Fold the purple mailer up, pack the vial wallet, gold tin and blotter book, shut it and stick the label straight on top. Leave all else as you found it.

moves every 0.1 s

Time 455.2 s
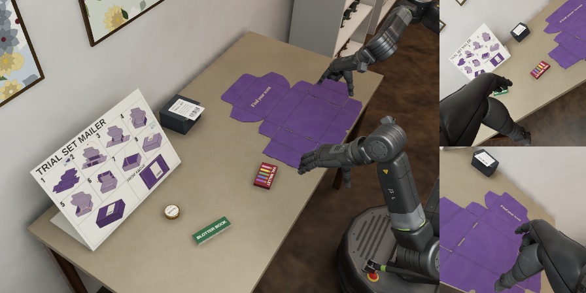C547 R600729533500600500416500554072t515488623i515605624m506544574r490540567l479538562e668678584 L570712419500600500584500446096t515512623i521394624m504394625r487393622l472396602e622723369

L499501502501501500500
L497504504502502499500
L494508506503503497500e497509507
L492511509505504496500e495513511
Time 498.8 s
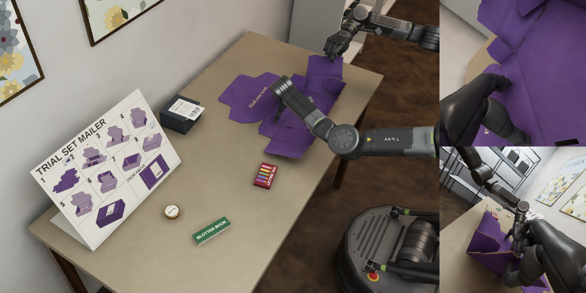C547 R610741584469585458448448432028t516518606i516577608m506544574r490540566l478539560e706721599 L557771550486599507466502406096t515513622i521394624m504393625r487393622l472396602e594724461

R523518531505500496500e513494505
R519507529506500496500t500499500 Lm499502501
R514494524506500495500
R504481510507500494500 Lm499503501
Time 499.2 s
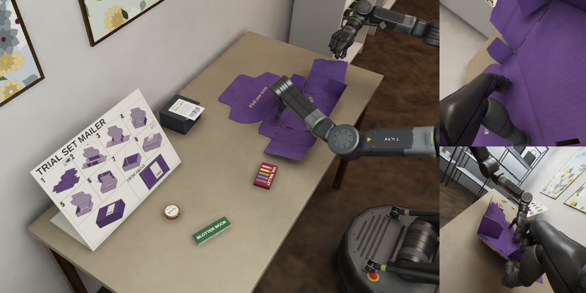C547 R617742596474590465445457428028t516517607i516577608m506544574r490540566l478539560e709717601 L557771550486599508466502406096t515513622i521394624m504393625r487393622l472396602e594724460

R496471496508500494500
R492468489508500494500
R493471489507500495500
R496482493504500497500 Lm500503500
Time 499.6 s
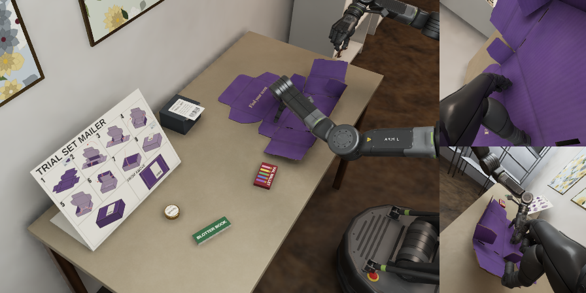C547 R615730593481595476442469424028t516517607i516577608m506544574r490540566l478539560e706710603 L557771550486599508466502406096t515513622i521394624m504393625r487393622l472396602e594724461

hold
R499499499
R499499499 Li500502501
hold
